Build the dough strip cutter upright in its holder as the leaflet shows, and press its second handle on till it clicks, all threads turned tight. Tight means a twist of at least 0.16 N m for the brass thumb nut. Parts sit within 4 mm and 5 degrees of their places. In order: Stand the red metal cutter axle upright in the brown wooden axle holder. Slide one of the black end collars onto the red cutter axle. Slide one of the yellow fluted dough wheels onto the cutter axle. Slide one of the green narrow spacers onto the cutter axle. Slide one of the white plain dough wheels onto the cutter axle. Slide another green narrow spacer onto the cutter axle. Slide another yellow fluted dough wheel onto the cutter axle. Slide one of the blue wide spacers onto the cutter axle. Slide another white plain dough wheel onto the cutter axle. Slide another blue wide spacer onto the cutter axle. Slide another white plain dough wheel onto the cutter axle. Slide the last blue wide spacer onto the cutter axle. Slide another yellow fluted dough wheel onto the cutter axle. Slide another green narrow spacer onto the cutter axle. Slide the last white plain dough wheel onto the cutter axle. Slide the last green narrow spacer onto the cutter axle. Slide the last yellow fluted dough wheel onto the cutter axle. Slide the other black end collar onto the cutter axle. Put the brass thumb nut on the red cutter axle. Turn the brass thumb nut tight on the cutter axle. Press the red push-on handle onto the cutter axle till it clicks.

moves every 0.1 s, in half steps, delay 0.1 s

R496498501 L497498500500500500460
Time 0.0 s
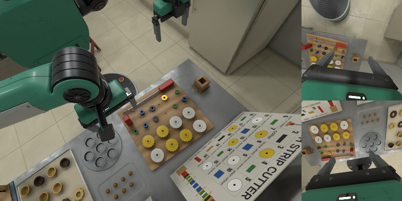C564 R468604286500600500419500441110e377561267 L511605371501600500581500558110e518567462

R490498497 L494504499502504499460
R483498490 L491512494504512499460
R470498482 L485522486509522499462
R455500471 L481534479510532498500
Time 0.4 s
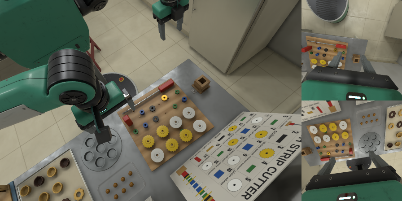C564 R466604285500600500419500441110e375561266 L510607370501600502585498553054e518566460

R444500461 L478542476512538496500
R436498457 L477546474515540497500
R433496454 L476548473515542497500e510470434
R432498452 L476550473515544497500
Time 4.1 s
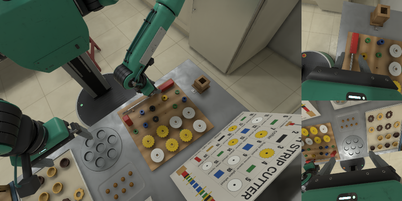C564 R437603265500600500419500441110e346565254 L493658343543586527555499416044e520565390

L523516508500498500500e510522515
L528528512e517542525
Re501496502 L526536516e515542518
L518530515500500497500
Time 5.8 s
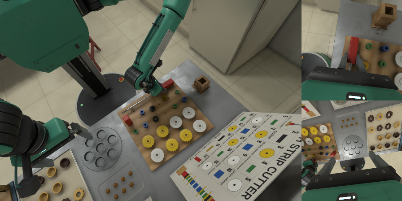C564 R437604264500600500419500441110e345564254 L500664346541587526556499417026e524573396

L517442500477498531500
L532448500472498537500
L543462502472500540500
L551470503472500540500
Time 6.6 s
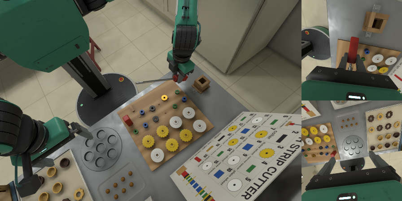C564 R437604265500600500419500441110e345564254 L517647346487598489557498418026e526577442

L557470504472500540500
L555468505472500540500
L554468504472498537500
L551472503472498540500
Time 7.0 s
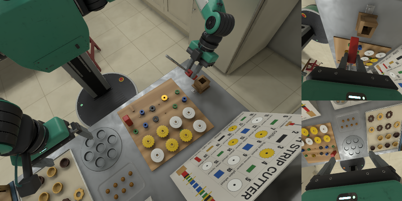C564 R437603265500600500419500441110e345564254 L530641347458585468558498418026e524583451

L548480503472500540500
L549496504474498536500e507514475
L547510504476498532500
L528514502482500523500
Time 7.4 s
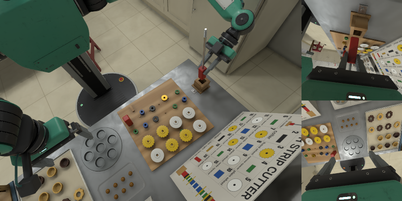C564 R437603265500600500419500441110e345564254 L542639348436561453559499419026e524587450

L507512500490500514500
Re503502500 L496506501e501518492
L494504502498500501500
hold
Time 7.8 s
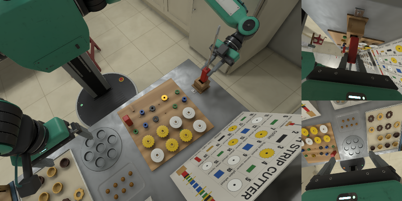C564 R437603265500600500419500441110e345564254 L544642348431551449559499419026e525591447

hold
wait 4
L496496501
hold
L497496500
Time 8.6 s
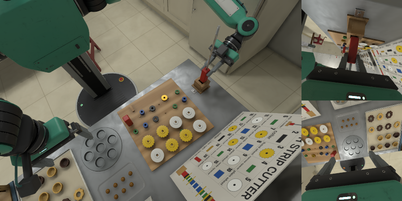C564 R437603265500600500419500441110e345564254 L544642348431551449559498419026e525591447

hold
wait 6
L496496501501500502500
L496496501500500503500
L497498502
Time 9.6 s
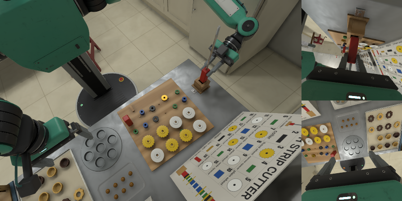C564 R437603265500600500419500441110e345564254 L544642348431551449559499419026e525591447

L497504502
L497508502
L496508501
L497508500
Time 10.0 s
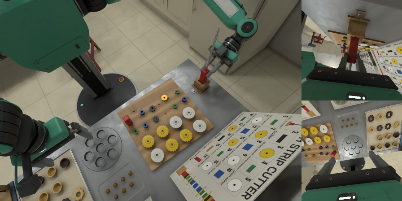C564 R437603265500600500419500441110e345564254 L543644348430550449559499419026e525592447

L498508501
hold
hold
hold
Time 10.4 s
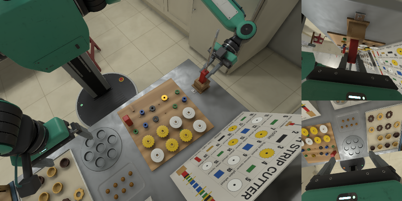C564 R437604265500600500419500441110e345564254 L543645348430550448559499419026e526593446

L498516501
L498536501e502526486
L498538501e502530486
L498532501e500526490
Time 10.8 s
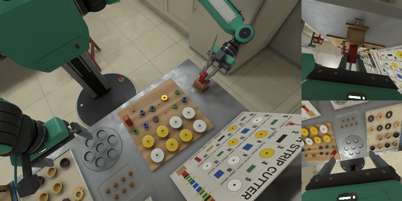C564 R437603265500600500419500441110e345564254 L543651348430550449559499419026e526595445

L498516501e500520493
L500506503500500500518e501514492
Le499508496
hold
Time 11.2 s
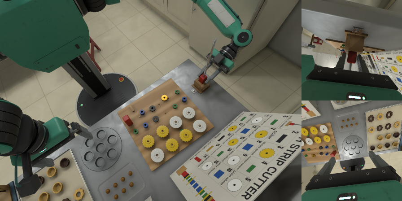C564 R437603265500600500419500441110e345564254 L544654348430550449559499419043e525599445

hold
hold
hold
hold
L511488512
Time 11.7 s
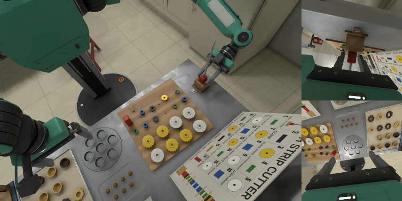C564 R437603265500600500419500441110e345564254 L544654348430550449559499419044e525599445

L524476524500502497500
L517468542499506488500
L502468555497510478500
L479470564493516469500
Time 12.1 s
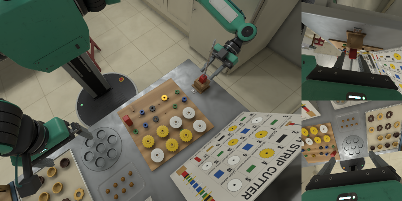C564 R437604265500600500419500441110e345564254 L547651353431553450557497418044e525598448

L461476566492522461500
L455480561493522459500
L454482549494522460500
L452486529494522460500
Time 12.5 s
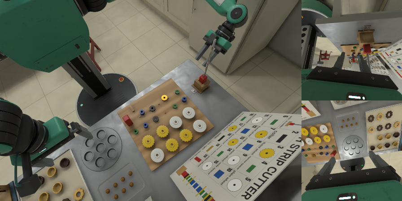C564 R437603265500600500419500441110e345564254 L541646367441568456542478412044e519593465

L449490507493522459500
L446494482491522460500
L445498463492522461500
L445500450494522460500
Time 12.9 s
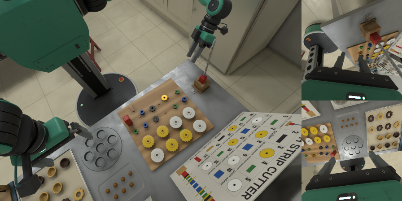C564 R437603265500600500419500441110e345564254 L530644369458582460517464408044e514590475

L447502442493522459493
L447506439491522460500
L449510438491522460500e525502456
L451512437493522459500e528500446
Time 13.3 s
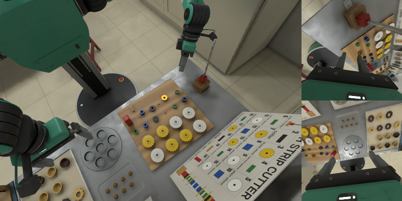C564 R437604265500600500419500441110e346564254 L519646357479589461489458410037e516591470

L450512435493522459500e528502436
L452512436491522460500
L452512436491522460500
L452512436493522459500
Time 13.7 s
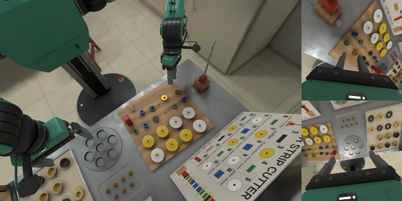C564 R437603265500600500419500441110e346564254 L509649342500590457461461417037e522592457

L453512433493522459500
L453510433491522460500
L452510436491520460500e514516402
L451512437493522459500e510516395
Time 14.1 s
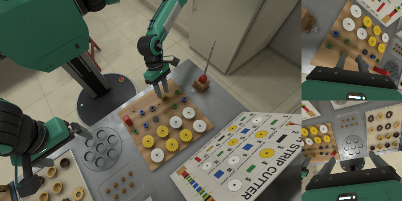C564 R437604265500600500419500441110e346564254 L499652328520585451437473427037e527595438

L450514440491522460500
L457522449491520463500
L468526461494516467500
L481522477496512476500
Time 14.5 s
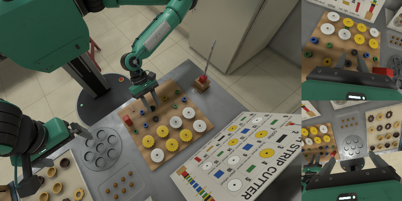C564 R437604264500600500419500441110e346564254 L489655314536573441421491440037e528600416

L495514489497508485500
L500508497497504492500
L500506500
hold
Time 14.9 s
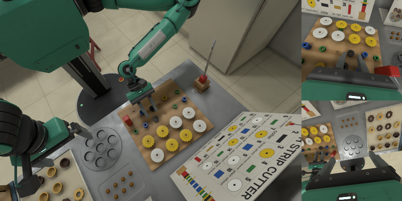C564 R437603265500600500419500441110e346564254 L487659310541566437416500445037e527604410

hold
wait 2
L500498500
hold
hold
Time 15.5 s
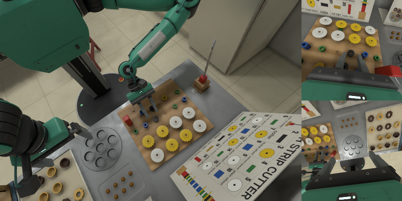C564 R437603265500600500419500441110e345564254 L487660310541566437416500445037e527604410

hold
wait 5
L508512490
L517524478500498497500
L516526477
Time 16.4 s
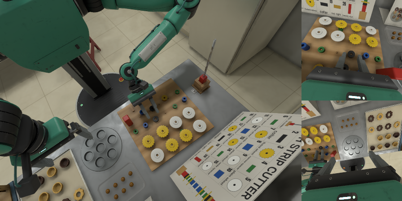C564 R437603265500600500419500441110e346564254 L489662309541566437416500445037e527605410

L510520483
L506510491
L502502496
hold
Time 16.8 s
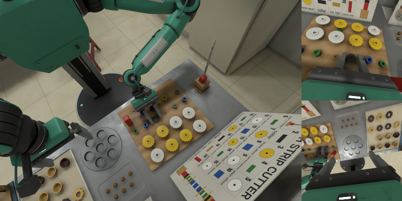C564 R437604265500600500419500441110e346564254 L491666305542566438417501445037e526607408

hold
L498498501500500500463
hold
hold
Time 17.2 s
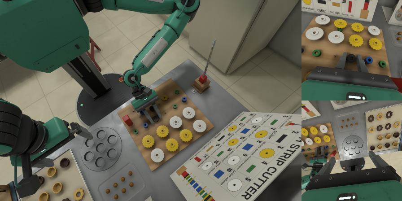C564 R437603265500600500419500441110e346564254 L492666305542566438417501445027e526607408

hold
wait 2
L498474501
L500448503
L514422517
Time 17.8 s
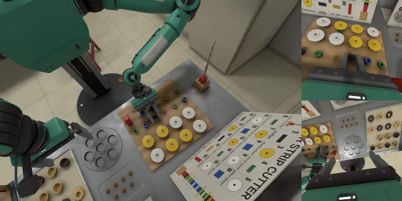C564 R437604264500600500419500441110e345564254 L492662305542566438417501445027e526606408

L532404531
L547398550e510438584
L558398562
L563400566
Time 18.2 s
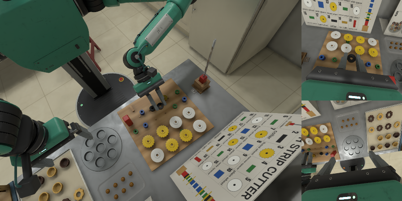C564 R437603265500600500419500441110e345564254 L500642314542566438417501445027e528595420

L565402564
L563402566
L562402564
L562400564
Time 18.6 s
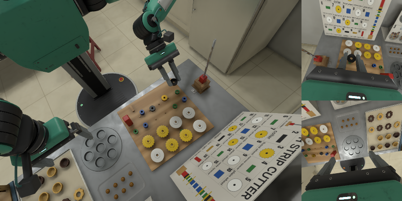C564 R437604265500600500419500441110e345564254 L514621329542566438417501445027e526586446

L562402564
L564402567
L564410567
L566436569
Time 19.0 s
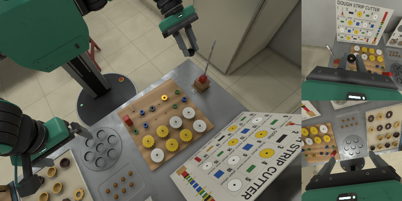C564 R437603265500600500419500441110e345564254 L528599344542566438417501445027e519585465

L564466567499500498500
L545498547
L521518522
L505516507
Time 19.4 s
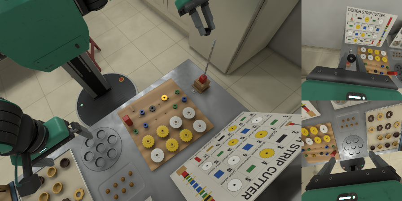C564 R437603265500600500419500441110e345564254 L540595356542566437416500445027e512587477

hold
hold
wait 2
L497498500
hold
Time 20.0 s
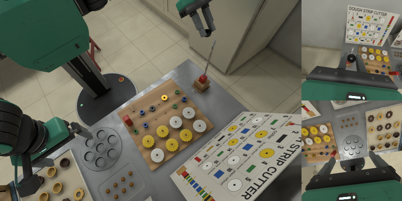C564 R437603265500600500419500441110e345564254 L540596356542566437417501445027e511588478

L496500498
hold
hold
L496496501
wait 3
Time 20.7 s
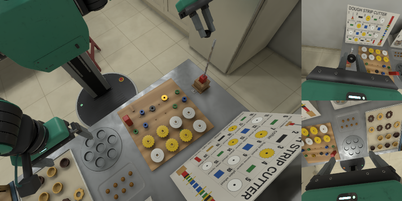C564 R437603265500600500419500441110e345564254 L540597356542566438417501445027e512588478

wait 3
L501484494
L507472485
L516474471
L524484461
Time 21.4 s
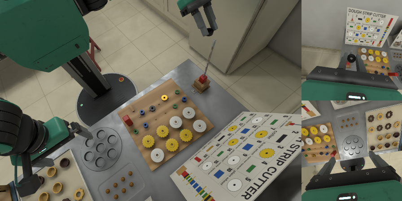C564 R437603265500600500419500441110e345564254 L542593353542566438417501445027e513587476

L519498467500498500500
L507508483
L501506494
L498500501
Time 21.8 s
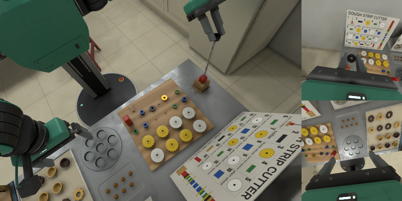C564 R437604265500600500419500441110e346564254 L546593347542566438417501444027e517585469

hold
hold
hold
L497502500
L496508501
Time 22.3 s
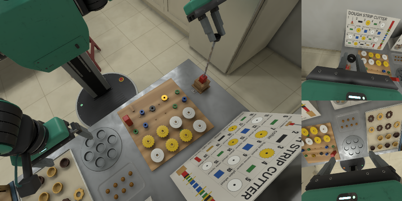C564 R437603265500600500419500441110e345564254 L546594348542566438417501444027e517586469

L496510501
L497506502
hold
L497498500
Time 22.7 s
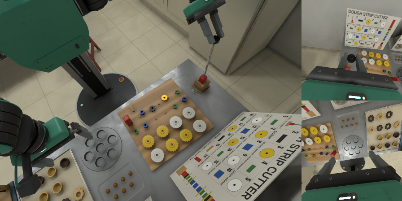C564 R437603265500600500419500441110e345564254 L546596348542566438417501444027e516586470

hold
hold
L497520502
L497548502
L498580501
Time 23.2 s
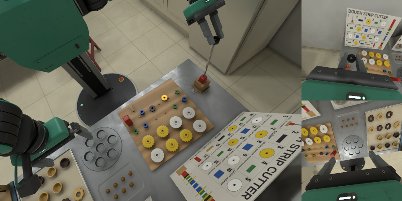C564 R437603265500600500419500441110e345564254 L546598347542566438417501444027e516586470

L498606501
L498624501
L497630502
L497624502
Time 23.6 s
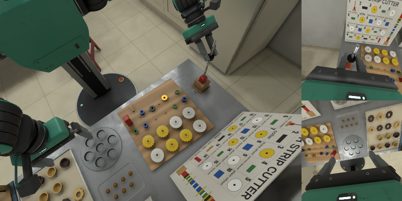C564 R437603265500600500419500441110e345564254 L546620347542566438417501444027e514589473

L497606502
L496576501
L496546501
L498520501503500500500
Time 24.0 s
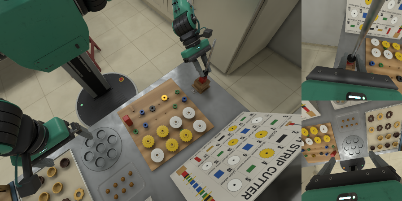C564 R437603265500600500419500441110e345564254 L546644347542566438417501444027e515591472

L498506501503500500510
L497498500500500500500
hold
hold
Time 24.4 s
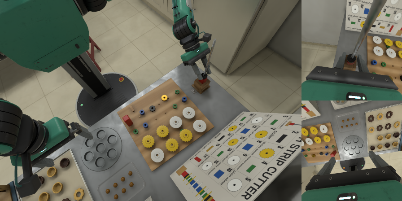C564 R437603265500600500419500441110e345564254 L546647347542567438417501444037e516592471

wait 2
L489484512
L477472523
L451466525
L428472512500500500526
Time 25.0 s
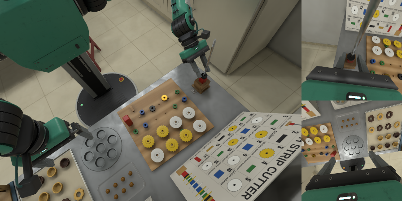C564 R437604265500600500419500441110e345564254 L544644350542566438417501444037e514591475

L423490466
L432510421
L442522397
L449522389e552522366
